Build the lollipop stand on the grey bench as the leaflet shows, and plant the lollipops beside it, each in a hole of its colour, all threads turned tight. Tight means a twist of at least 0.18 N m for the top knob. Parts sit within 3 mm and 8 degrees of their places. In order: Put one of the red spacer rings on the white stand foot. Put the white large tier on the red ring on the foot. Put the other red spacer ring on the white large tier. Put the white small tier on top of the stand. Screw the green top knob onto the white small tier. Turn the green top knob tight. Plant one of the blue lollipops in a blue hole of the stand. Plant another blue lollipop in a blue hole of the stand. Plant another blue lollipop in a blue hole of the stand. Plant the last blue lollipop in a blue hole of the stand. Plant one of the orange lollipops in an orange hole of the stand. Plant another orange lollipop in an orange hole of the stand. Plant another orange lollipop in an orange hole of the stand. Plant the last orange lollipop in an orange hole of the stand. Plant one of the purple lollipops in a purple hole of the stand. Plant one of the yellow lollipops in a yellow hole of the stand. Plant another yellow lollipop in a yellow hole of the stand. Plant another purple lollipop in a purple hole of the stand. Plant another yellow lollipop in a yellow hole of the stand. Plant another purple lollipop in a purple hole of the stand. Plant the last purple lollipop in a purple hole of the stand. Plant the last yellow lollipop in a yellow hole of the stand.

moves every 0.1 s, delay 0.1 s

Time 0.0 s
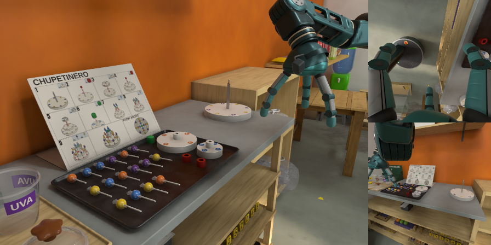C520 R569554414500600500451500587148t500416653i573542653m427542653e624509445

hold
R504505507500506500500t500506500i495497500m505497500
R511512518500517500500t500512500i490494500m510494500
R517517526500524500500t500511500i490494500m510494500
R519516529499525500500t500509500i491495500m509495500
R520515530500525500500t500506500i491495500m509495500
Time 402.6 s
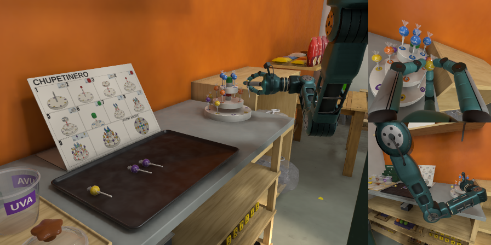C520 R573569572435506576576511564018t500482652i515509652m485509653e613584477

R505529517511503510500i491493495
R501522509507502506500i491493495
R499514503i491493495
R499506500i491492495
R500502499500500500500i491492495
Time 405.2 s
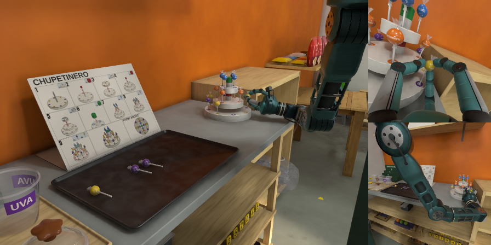C520 R576586579438486577577512563018t500482652i515509652m485509653e614581482

Rt500499500i501500500m499500500
Rt500499500i501501500m499501500
Rt500498500i502501500m498501500
Rt500497500i502501500m498501500
Ri503502500m497502500
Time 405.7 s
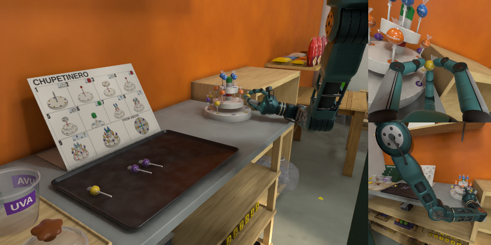C520 R576586579438486577577512563023t500480653i517510653m483510653e614581482

Ri502501500
hold
hold
R501501498499500500500
R505503494498500498500
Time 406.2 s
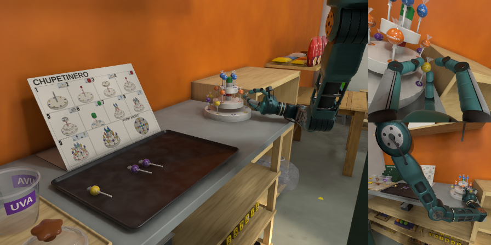C520 R576586579438486577577512563028t500477653i519511653m480511653e614581482

R508501489495503496500t500497500i503502500m498501500
R508494484492508494500
R511486489490508492500
R519481508489501491500
R520481526487497491500
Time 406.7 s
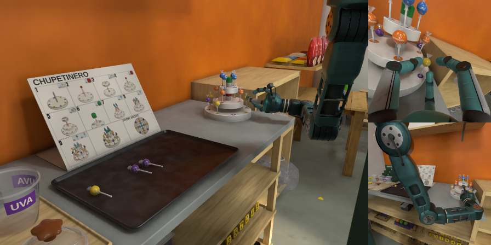C520 R579586574443498582582512557033t500475653i521512653m479512653e614586471

R508485533482504488500
R495490527478512486500
R487494514474517487500
R487498504472520490500
R491500498472523494500
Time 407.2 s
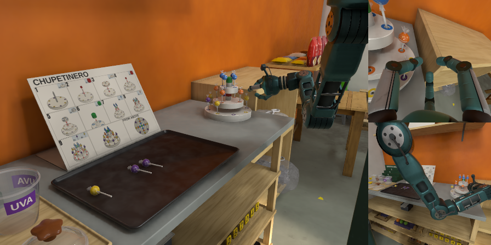C520 R583579587459542581591511541034t500474653i522513653m478513653e614580485

R495500496473525498500
R497499495474527501500
R497497493475528503500
R496496492477528505500
R494496492478529506500
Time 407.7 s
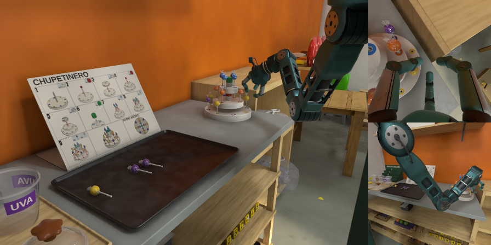C520 R581580584494579561598516489034t500474653i522513653m478513653e605575494

R492496493478529508500
R491496495477528509500
R489498497477527508500
R489501498478525507500
R491506500481519506500
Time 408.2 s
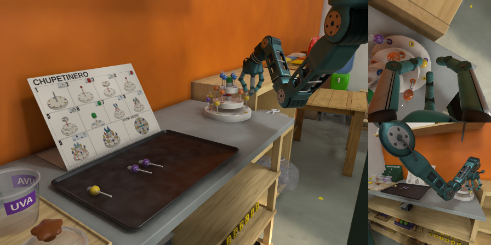C520 R577578580504597522575511435034t500474653i522513653m478513653e597565505

R494509501486512505500
R497509500493505502500
R500506500t500505500i496498500m505497500
R500503500t500506500i495497500
Rt500506500m506497500
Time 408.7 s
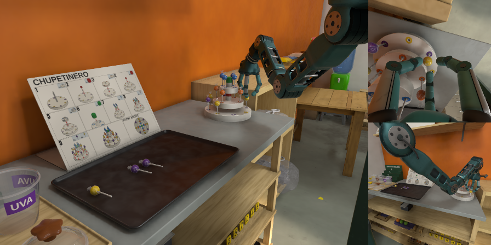C520 R574582579500600500561499420033t500475653i521512653m479512653e595559510

Rt500506500i495497500m506497500
Rt500506500i495497500m506497500
Rt500506499i495497499m506497499
Rt500506499i495497499m506496499
Rt500505500i495497500m506497499
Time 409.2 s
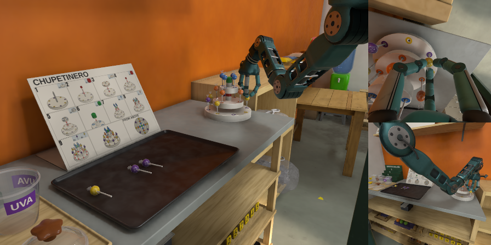C520 R574582579501600500561500421015t500484653i515508653m487508653e595559510

Rt500504500m505497500
Rt500501500i499500500m501499500
Rt500503498i496498497m504497497
hold
hold
hold
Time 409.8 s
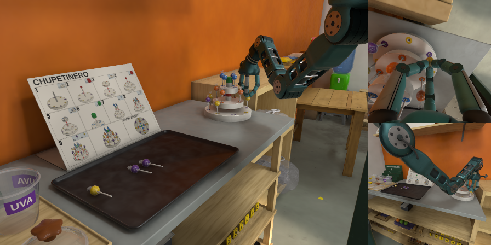C520 R574582579500600500561500421005t500489652i511506652m492505652e595559510

R500488500
R499477502500498500500
R496475515500489500500
R491481527499478499500
R486486531499473499500
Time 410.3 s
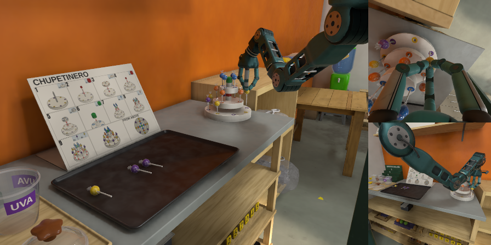C520 R572574583501600500569500428005t500489652i511506652m492505652e595553514

R482489529500472499500
R485496519501479500500
R491503508501488502500
R496507502
R499506501
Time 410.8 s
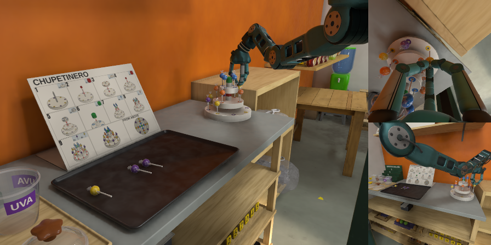C520 R566572594501600500591499458005t500489652i511506652m492505652e593534525

R500504500500500501500
R500502500
hold
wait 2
R500502500
R499504500
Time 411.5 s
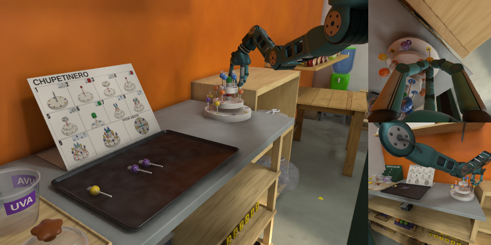C520 R566573594500600500591500458005t500489652i511506652m492505652e593534524

R498505499
R497506499
R498506499
R499505500i497497498m503498498
R499504501
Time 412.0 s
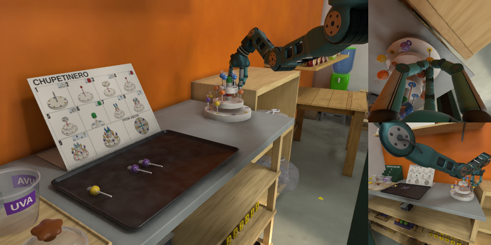C520 R565576594500600500591500458005t500489652i511506652m492505652e593536524

R500505500
R500506500
R500506500
R500505500
R500505500
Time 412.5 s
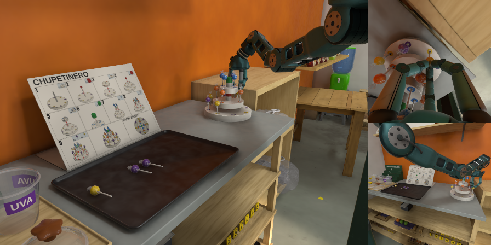C520 R565579594500600500591500458005t500489652i511506652m492505652e593537523

R500503500
hold
Ri497497498m502498499
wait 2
Rt500502499i498498499m502499499
Rt500501500i500499500m501500500
Rt500499500i501500500m499500500
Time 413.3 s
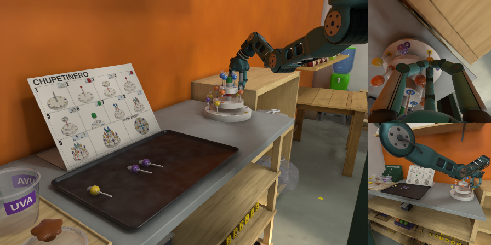C520 R565580594500600500591500458005t500489652i511506652m492505652e593537523

Rt500498500i501501500m499501500
Rt500497500i502501500m498501500
Rt500497500i503501500m497502500
Rt500495500i505503500m494504500
hold
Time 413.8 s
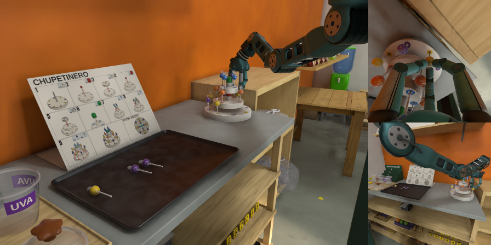C520 R565580594500600500591500458012t500485652i513508652m489506652e593537523

Rt500497500
Ri501500500m498501500
R500496500500499500500t500496500i502501500m496502500
R500482500500499501500t500495500i503502500m496502500
R500467499500498503500
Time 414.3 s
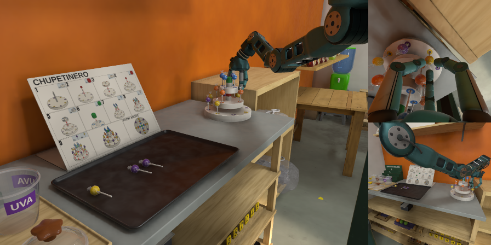C520 R564579594500600500591500459023t500480652i517510652m483510652e593537523

R498454496499495507500m498501500
R495449491499493509500
R491449486500493510500
R485453479501492509500
R479460472502492508500
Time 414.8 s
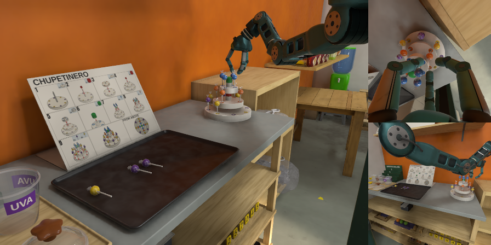C520 R561554589486599500594513468029t500477652i520511652m480511652e595530526

R474470465502491507500
R470481460501491505500
R468490457501491503500
R466498456501490502500
R465504456500490502500
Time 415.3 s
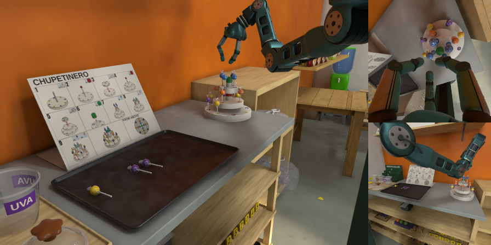C520 R546541569476597501596524485029t500477652i520511652m480511652e589536523

R466509456500491501500
R467512456500491501500
R468513456500491501500
R468514457500491500500
R469515457499491500500
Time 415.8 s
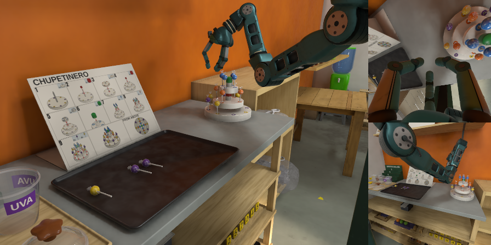C520 R528547545475597498597525502029t500477652i520511652m480511652e578548513

R470516457499490500500
R471516457500490499500
R471516456500491499500
R471516456500491499500
R472516456500490499500
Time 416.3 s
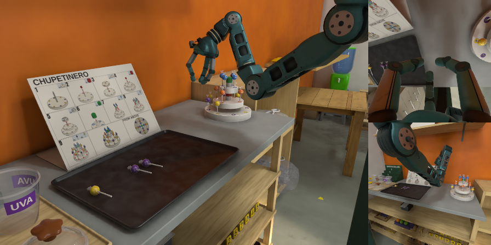C520 R512555522477597494595524518029t500477652i520511652m480511652e567556500

R472516456500490499500
R473516455500490498500
R473516455500490498500
R473515454500490498500
R474515454501490498500
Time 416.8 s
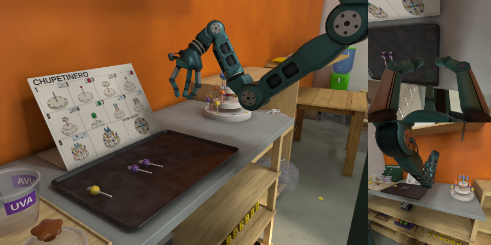C520 R497564497482598491591520536029t500477652i520511652m480511652e559561485

R474515454501490497500
R475515454502489497500
R475515453502489497500
R475515453502489497500
R476515453503489497500
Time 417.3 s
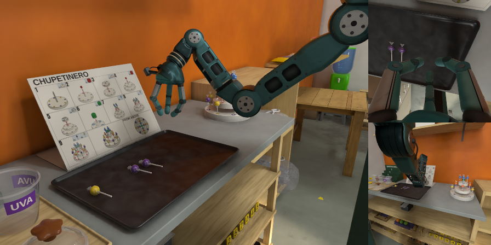C520 R484573472490599491583513554029t500477652i520511652m480511652e551562470

R477515453504488497500
R477517453505487497500
R479522455505486496500
R482524462505487496500
R490521479503493498500
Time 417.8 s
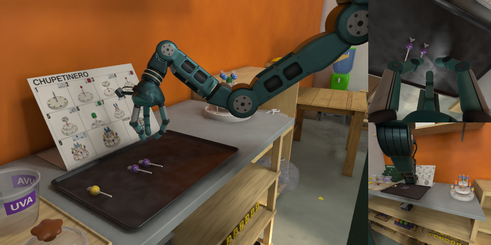C520 R472583447499600498568502573029t500477652i520511652m480511652e542558455

R497516494
R501511502
R501506502
R500503501
hold
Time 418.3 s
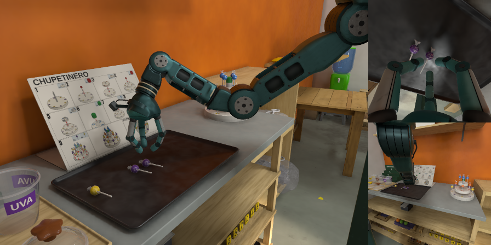C520 R470590444500600500565500576029t500477652i520511652m480511652e542558452

hold
hold
hold
R501500500
R500504500
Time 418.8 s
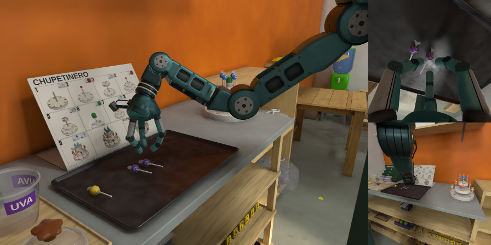C520 R470590444500600500565500576029t500477652i520511652m480511652e542558452

R500514500
R499523500
R500524500
R500519500
R500514500
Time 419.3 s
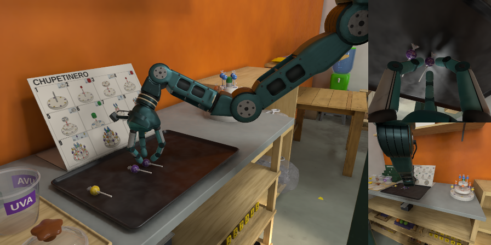C520 R470599444500600500565500576029t500477652i520511652m480511652e544560452

R500508500
R500503500
hold
hold
Rt500504500i497498500m503498500
Rt500509500i492496500m508495500
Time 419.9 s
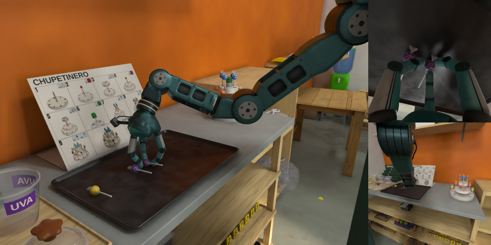C520 R470602444500600500565500576029t500477652i520511652m480511652e545561452

Rt500502499i497498499m503498499
Rt500505498i494496497m507496497
Rt500508495i490494494m509495494
hold
Rt500505498i494496497m505497497
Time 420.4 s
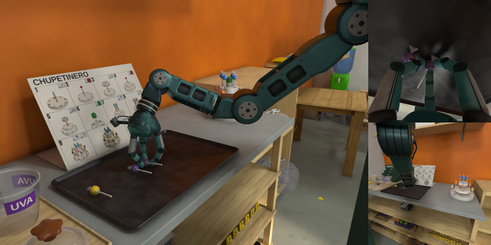C520 R470602444500600500565500576019t500481652i516509652m485509652e545561451

Ri495497497m504497498
hold
hold
R502482503501500502500i495496498
R506466507501500506500
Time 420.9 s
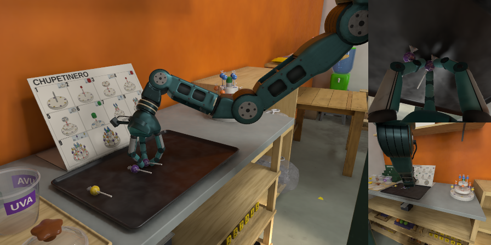C520 R470602444500600500565500576019t500482652i516509651m485509651e545561451

R517468518502499512500
R528479529504499517500t500506497i493495496m506496497
R535486536505499519500t500507497i492494496m507495497
R538489539505499519500i492494496m508495497
R538492541505500517500t500507497i492494496
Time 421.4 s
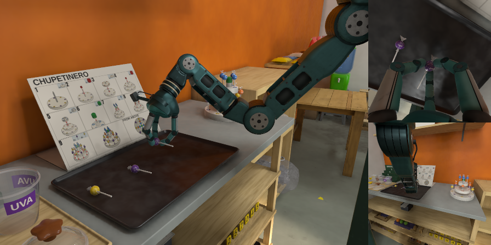C520 R478589453479598504564510577019t500482652i516509651m485509651e558572456

R538494542505501515500i492494496
R538495542505501514500i492494496m507495496
R539496541506502513500i492494496m507495496
R539496540506503512500i492494496m507495496
R539495540506504511500i492494496m507495496
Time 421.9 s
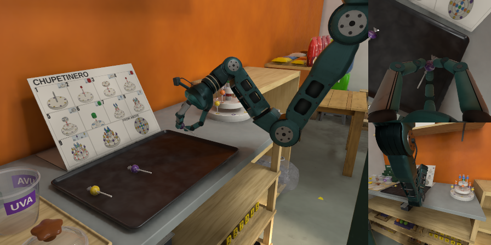C520 R500584478449585515559522578019t500482652i515509651m485509652e582584460

R539495541506505511500i492494496m507495496
R538495541507506511500i492494496m507495496
R538495540507507510500i492494496m507495496
R538495540507508510500i493494496m507495496
R538495541507509510500i493494496m507494496
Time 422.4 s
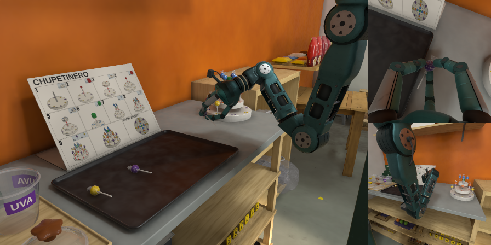C520 R520580500434569529561526575019t500482652i515509651m485509651e599588457

R538495541507510510500i493493496m507494496
R537496541507510510500i493493496m507494496
R537497541507510509500i493493496m507494496
R537497541508510509500i493493496m507494496
R537497541508509509500i493493496m507494496
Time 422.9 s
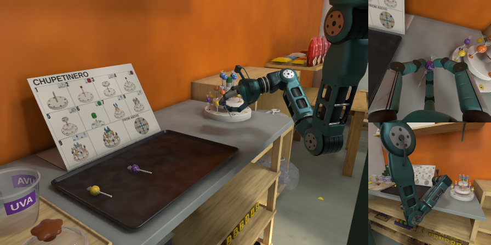C520 R541577522429551548567530568019t500482652i515509651m485509651e607589453

R538498542509509509500i493493496m507494496
R537498542509509508500i493493496m507494496
R536499542510508507500i493493496m507494496
R535498543511507507500i493493496m507494496
R532499544513506507500i493493496m507494496
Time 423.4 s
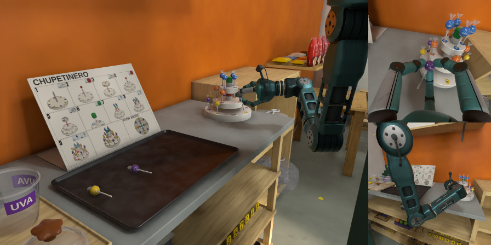C520 R561575545431530566572530562019t500482652i515509651m485509651e609589458

R529500547515506507500i493493496m506494496
R522503550518505506500i493493496m506494496
R514507552521504505500i493493496m506494497
R505512544520504503500t500508497i493493496m506494497
R500516531515504502500i493493496m506494497
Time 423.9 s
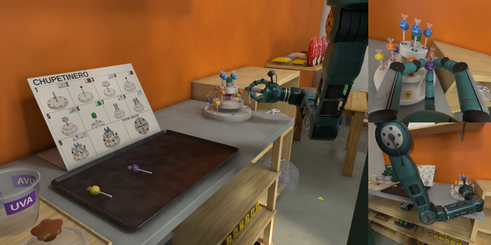C520 R574575569435503576574522563019t500482652i515509651m485509651e614585474

R498515516509503501500i493493496m507494496
R499510505i493493496m507494496
R500505499t500506497i496494497m504496498
R500503499t500505497i496495498m503496498
Ri496495498m503496498
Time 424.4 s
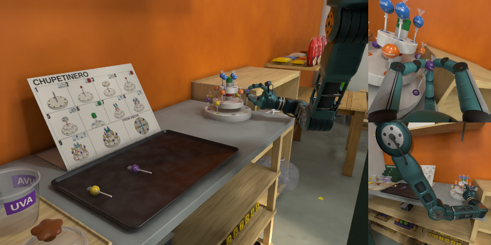C520 R575581580438485577576512563019t500482652i515509651m485509651e614581482

Ri496495498m503496499
Ri496494498m503496499
Ri496494498m503496498
Ri496494498m503496498
R500502500i496494498m503496498
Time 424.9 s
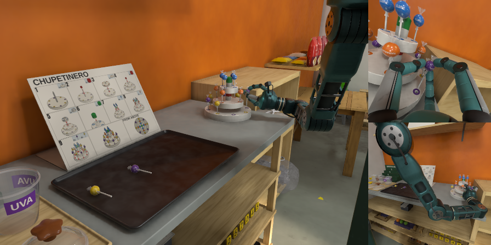C520 R575581580438486577577512563019t500482651i516509652m484509652e614581482

R501504500i496494497m503496498
R501505500i496494497m503496498
R501505500i496494497m503496498
R500505500i496494497m503496498
R500505500i496494498m503496498
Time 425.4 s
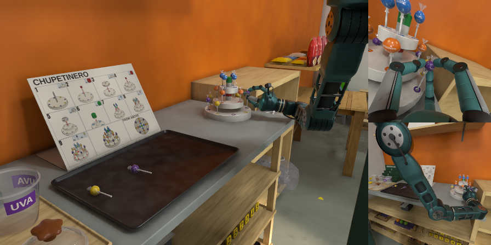C520 R575583580438486577576512563019t500482651i516509652m485509652e614581483

R500506500i496494498m503496498
R500506500i496494498m503496498
R500505499i496494497m503496498
R500504499i496494497m503496498
Ri496494497m503496498
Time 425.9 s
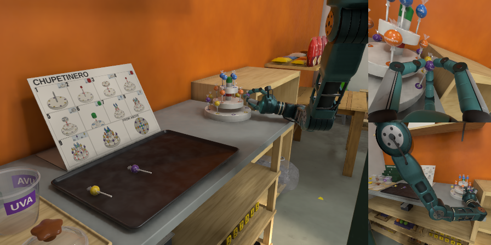C520 R575586580438486577577512563019t500482651i516509652m485509651e614581483

Ri496494497m503496498
Ri496494497m503496498
Rt500505498i497495498m503496499
Rt500502499i499498499m501498499
Rt500499500i500500501m499500500
Rt500499500i501500500
Rt500499500i501501500m499501500
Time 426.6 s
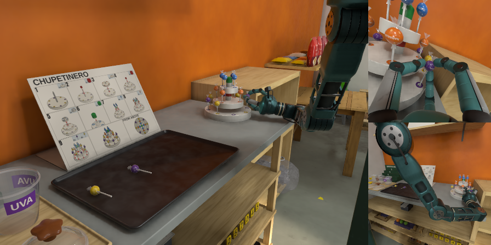C520 R575587580438486577577512563021t500481651i516509652m484509652e614581483

R503501496500500499500t500499500
R508502490499500498500
R507500479494499495500
R501496469489498490500
R489494461486497485500i501501500m499501500
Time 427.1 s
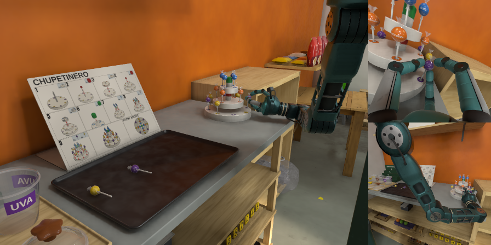C520 R577587575437491577577512563024t500479652i517510652m483510652e615583478

R478493457484495484500t500499500i502501500
R470495457485494485500m498501501
R465498459486492486500t500498501
R462499461487491487500
R461500463489491488500i501500501
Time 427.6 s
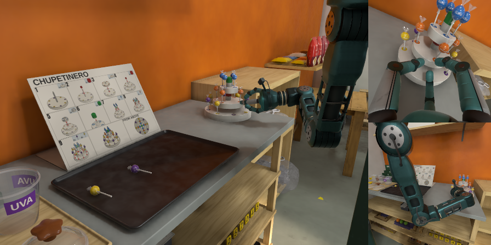C520 R565586553434530569573508567027t500478652i519511652m481511652e610588462

R462501463490491490500
R462500463490491490500
R461500463490491491500
R461499463490492491500
R462498462491493492500
